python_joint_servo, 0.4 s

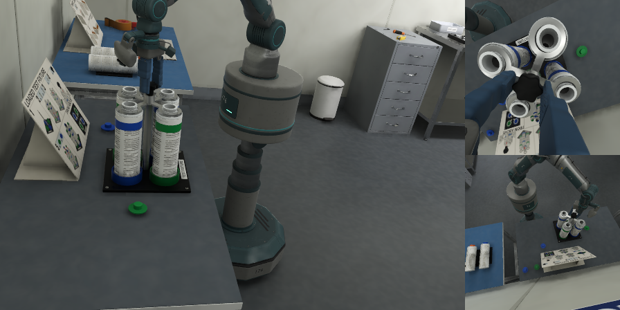R joints -25 43 73 0 64 80, 634 280 1072, 0 0 -100, 82 57 0, 48. Torso joints 254. Base. Camera 1079 1515 1584, -48 -74 -48, -87 47 15
arm.servo_j([-0.431, 0.745, 1.273, 0.003, 1.121, 1.399])
arm.gripper.move(0.048)
torso.move(0.254)
base.move(0.000, 0.000, 0.000)

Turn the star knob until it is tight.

arm.servo_j([-0.401, 0.713, 1.331, -0.002, 1.081, 2.290])
arm.gripper.move(0.038)
